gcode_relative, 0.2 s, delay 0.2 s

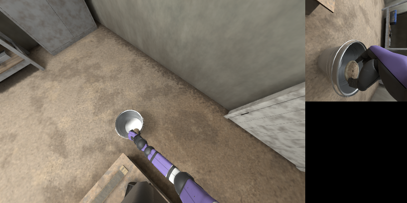R 399 9 120, 25 -49 -83, 70 68 -19, 26, tips 13 16 122, 17 82 123, 7 32 70, -8 29 64, -17 31 56. Base. Camera 237 -41 1080, 24 -27 -93, -74 -67 0

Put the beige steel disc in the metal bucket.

G91 G1 X14.4 Y1.4 Z-25.3 A-0.8 B0.6 C2.7 S10.7
